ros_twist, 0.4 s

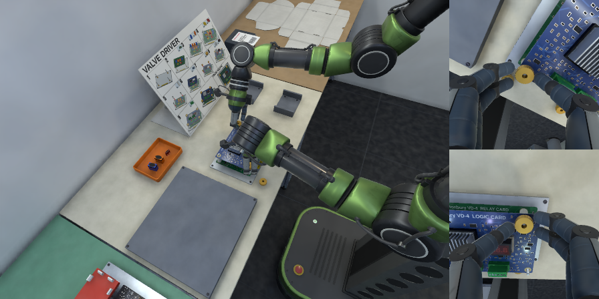R 565 -61 56, 0 -1 -100, 15 -99 1, 25, tips 0 -21 145, 12 20 147, -12 21 147. L 454 85 55, -2 1 -100, 47 -88 -2, 25, tips 0 21 145, 12 -20 146, -12 -21 147. Base. Camera 283 507 766, 30 -50 -81, -88 -46 -5

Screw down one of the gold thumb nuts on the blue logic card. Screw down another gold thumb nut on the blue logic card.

right_twist: {linear: {x: -0.002, y: -0.001, z: -0.017}, angular: {x: 0.00, y: 0.00, z: 0.90}}
right_gripper: {position: 0.026}
right_thumb: {thumb_x: 0.000, thumb_y: -0.003, thumb_z: 0.003}
right_index: {index_x: 0.000, index_y: 0.000, index_z: 0.000}
right_middle: {middle_x: 0.000, middle_y: 0.000, middle_z: 0.000}
left_twist: {linear: {x: 0.002, y: -0.001, z: -0.017}, angular: {x: -0.01, y: -0.01, z: 0.97}}
left_gripper: {position: 0.025}
left_thumb: {thumb_x: 0.000, thumb_y: 0.000, thumb_z: 0.000}
left_index: {index_x: 0.000, index_y: 0.000, index_z: 0.000}
left_middle: {middle_x: 0.000, middle_y: 0.000, middle_z: 0.000}
cmd_vel: {linear: {x: 0.000, y: 0.000}, angular: {z: 0.000}}
